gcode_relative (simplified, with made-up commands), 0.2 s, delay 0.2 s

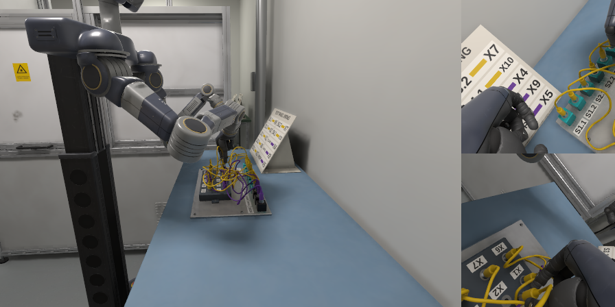R 403 52 109, 7 5 -100, -31 95 2, 2, tips 14 35 125, 16 58 126, 6 45 63, -10 43 56, -22 42 51. L 437 265 174, 1 -7 -100, -91 42 -4, 10, tips 17 -29 107, 18 -65 108, 6 -43 74, -10 -40 66, -21 -39 60. Base. Camera 384 -953 405, 5 96 -26, 100 -5 -1

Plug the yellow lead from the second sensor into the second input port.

T1 G91 G1 X-0.2 Y0.2 Z-5.0 A0.0 B0.0 C0.0 S0.0
T2 G91 G1 X-2.9 Y6.7 Z-0.6 A0.4 B0.0 C0.3 S10.1
